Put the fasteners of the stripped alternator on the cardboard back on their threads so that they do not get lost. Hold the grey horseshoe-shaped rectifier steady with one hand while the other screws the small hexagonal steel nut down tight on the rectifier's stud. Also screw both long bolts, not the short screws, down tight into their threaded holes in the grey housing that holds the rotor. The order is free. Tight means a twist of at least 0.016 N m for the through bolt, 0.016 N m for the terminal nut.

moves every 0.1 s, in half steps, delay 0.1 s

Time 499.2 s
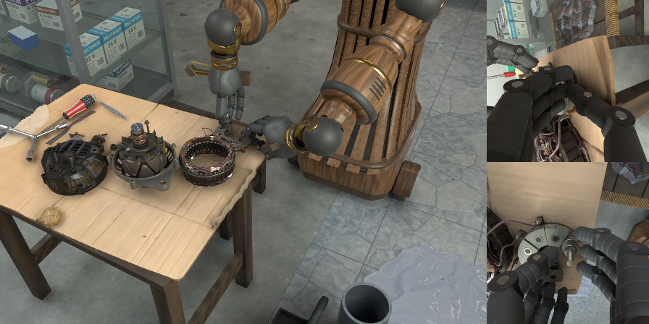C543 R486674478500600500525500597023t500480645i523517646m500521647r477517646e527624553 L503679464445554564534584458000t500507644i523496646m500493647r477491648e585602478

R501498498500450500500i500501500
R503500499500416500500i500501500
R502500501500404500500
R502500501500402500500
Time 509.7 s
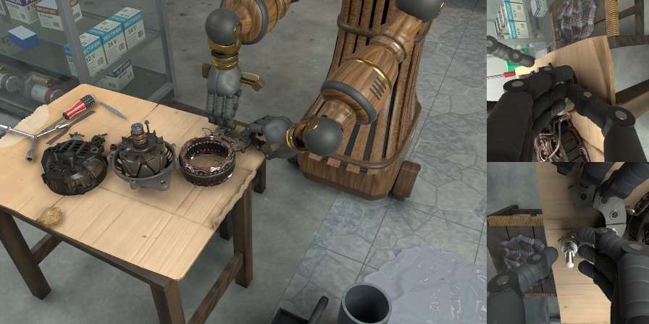C543 R486674479500600500468500405022t500480645i523519646m500520647r477519647e527624554 L503679463445554564534584458000t500507644i523496646m500493647r477492648e585602478

R497500501500402500500
R498500499500402500500
R500500500500402500500
R498500499500402500500
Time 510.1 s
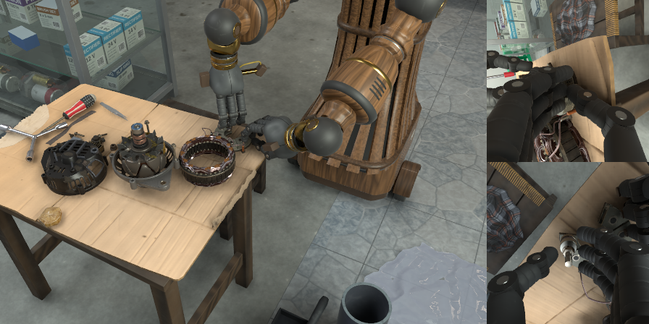C543 R486674479500600500542500409022t500480645i523519646m500520647r477519647e527624554 L503679463445554564534584458000t500507644i523496646m500493647r477492648e585602478

R498500499500402500500
R499498497499402502500
R501498498499402502500
R501500498500402500500
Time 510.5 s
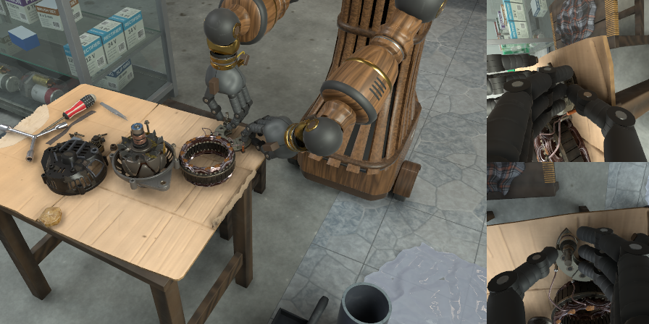C543 R486674478500600499593500463022t500480645i523519646m500520647r477519647e526624554 L503679463445554564534584458000t500507644i523496646m500493647r477492648e585602478

R500500500502402501500
R498500499502420501500
R500500500500460500500
R500498500
